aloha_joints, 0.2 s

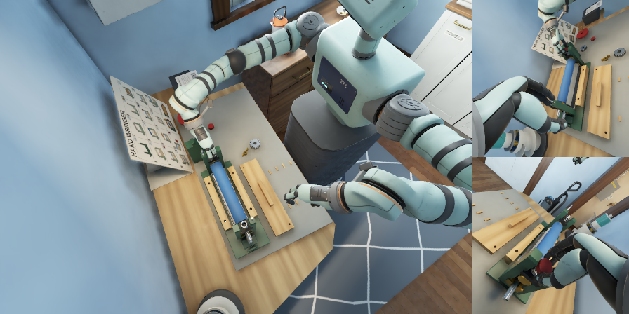R joints 87 26 -44 54 126 -97 -19, 601 -5 183, -3 3 -100, 1 100 3, 25, tips 12 20 105, 18 58 106, 3 57 105. L joints 108 105 -80 113 139 -73 12, 451 312 316, 0 0 -100, -76 65 0, 38, tips 13 -14 105, 18 -65 106, 3 -65 105. Torso joints 216. Base. Camera 642 394 875, -14 -43 -89, -91 42 -6
[1.891, 1.836, -1.389, 1.979, 2.422, -1.282, 0.213, 0.47, 0.013, -0.014, 0.105, 0.018, -0.065, 0.106, 0.003, -0.065, 0.105, 1.514, 0.459, -0.770, 0.937, 2.195, -1.696, -0.338, 0.31, 0.012, 0.020, 0.105, 0.018, 0.058, 0.106, 0.003, 0.057, 0.105, 0.216, 0.000, 0.000, 0.000]

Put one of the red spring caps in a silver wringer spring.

[1.892, 1.836, -1.388, 1.979, 2.422, -1.283, 0.213, 0.47, 0.013, -0.014, 0.105, 0.018, -0.065, 0.106, 0.003, -0.064, 0.105, 1.512, 0.459, -0.770, 0.938, 2.194, -1.695, -0.338, 0.34, 0.012, 0.018, 0.105, 0.018, 0.060, 0.106, 0.003, 0.060, 0.105, 0.215, 0.000, 0.000, 0.000]
